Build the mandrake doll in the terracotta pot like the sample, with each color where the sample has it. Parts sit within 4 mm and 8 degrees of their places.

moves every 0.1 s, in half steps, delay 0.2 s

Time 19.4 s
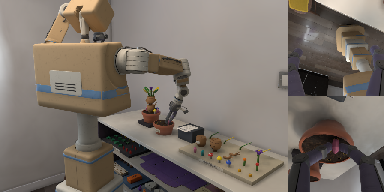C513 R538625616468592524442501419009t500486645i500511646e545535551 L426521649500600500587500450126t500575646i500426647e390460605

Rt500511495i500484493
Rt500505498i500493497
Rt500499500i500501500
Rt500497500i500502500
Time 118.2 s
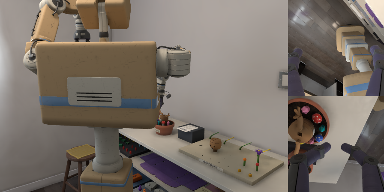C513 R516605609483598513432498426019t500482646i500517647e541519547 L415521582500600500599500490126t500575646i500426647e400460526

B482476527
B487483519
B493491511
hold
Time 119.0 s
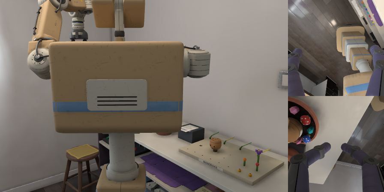C513 R514605603482598511441498420019t500482646i500517647e545519544 L416521565500600500600500501126t500575646i500426647e406460510

hold
hold
hold
R519500489500504500500
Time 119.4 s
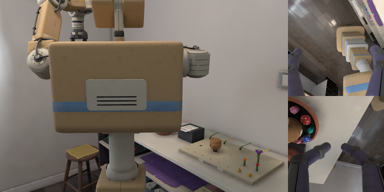C513 R514605602482598511441498420019t500482646i500517647e546518544 L416521565500600500600500501126t500575646i500426647e406460509

R541504481498510501500
R566508473492532503500
R585512467488558504500
R591512463483578504500
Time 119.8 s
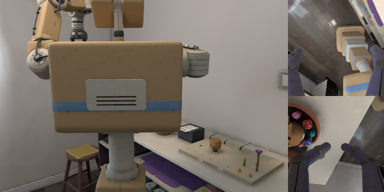C513 R518605601482598511438498422019t500482646i500517647e551518544 L416521565500600500600500501126t500575646i500426647e406460509

R589512464482590503500
R583512466482592503500
R582514467482594503500
R582512467483596504500
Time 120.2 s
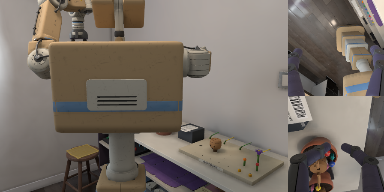C513 R536608595485598510408489463019t500482646i500517647e568520541 L416521565500600500600500501126t500575646i500426647e406460509

R582512467485594503500
R585512467486596500500e543512477
R583512468486594500500
R582512467488596501500
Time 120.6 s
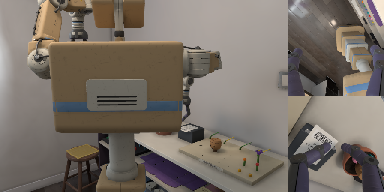C513 R556612588489599507409487539019t500482646i500517647e584525534 L416521565500600500600500501126t500575646i500426647e406460510

R580512468488596501500
R580510468489596498500e528504480
R580510468489596498500e524502478
R582510467492596499500e527508476
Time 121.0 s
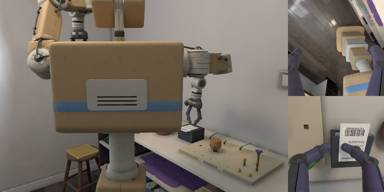C513 R574615582492600505456492590019t500482646i500517647e592527529 L416521565500600500600500501126t500575646i500426647e406460510

R582512467493596497500
R582512467492596496500e516508481
R583512468494596495500e512506486
R583518468497588495500e512512486
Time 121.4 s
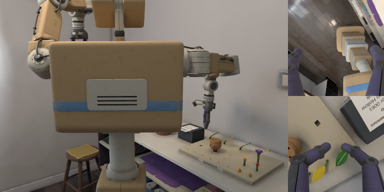C513 R592618575496600502524499597019t500482646i500517647e598529523 L416521565500600500600500501126t500575646i500426647e406460510

R580526468498576497500
R566540473498554497500
R543550482499528498500
R519544489500510497500
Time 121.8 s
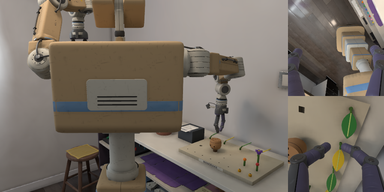C513 R609624569499600500575500566019t500482646i500517647e600533521 L416521565500600500600500501126t500575646i500426647e406460510

R505532494
R498514497
hold
hold
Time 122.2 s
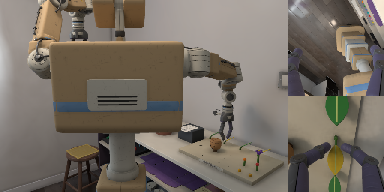C513 R614633568500600500580500560019t500482646i500517647e598538522 L416521565500600500600500501126t500575646i500426647e406460510

hold
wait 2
R493494497
R492494499
hold
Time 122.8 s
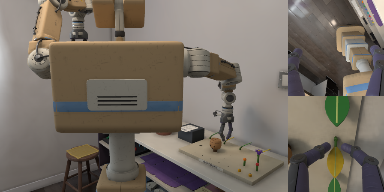C513 R614633568500600500580500560019t500482646i500517647e598538522 L416521565500600500600500501126t500575646i500426647e406460510

hold
hold
R496502498
R496510498500498500500
R496518498
